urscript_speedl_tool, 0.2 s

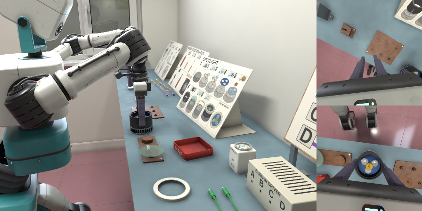R -81 410 1084, 0 100 0, -15 0 99, 95. L -135 331 1365, 0 100 0, 73 0 -68, 34. Base. Camera 1243, -1 31 95, 100 2 0

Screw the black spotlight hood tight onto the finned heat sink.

speedl(in_tool([-0.001, -0.001, 0.002, 0.00, 0.00, 2.14]), a=5) # right
rq_move(90) # right
speedl(in_tool([0.000, 0.000, 0.000, 0.00, 0.00, 0.00]), a=5) # left
rq_move(187) # left
set_base([0.000, 0.000, 0.00])
